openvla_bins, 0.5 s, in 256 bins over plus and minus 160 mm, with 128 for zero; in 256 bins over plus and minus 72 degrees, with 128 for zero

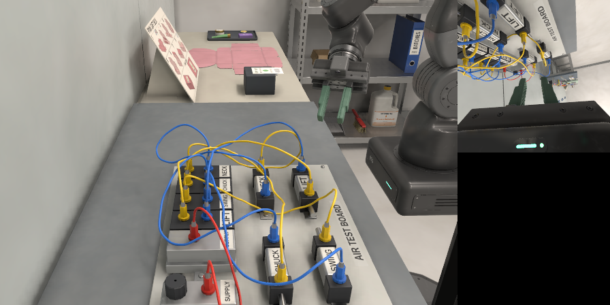R 202 -74 835, -30 87 -40, 92 15 -37, 27. Base. Camera 524, 0 -88 -47

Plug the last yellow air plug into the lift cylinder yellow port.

144 99 131 143 124 126 64 128 128 128
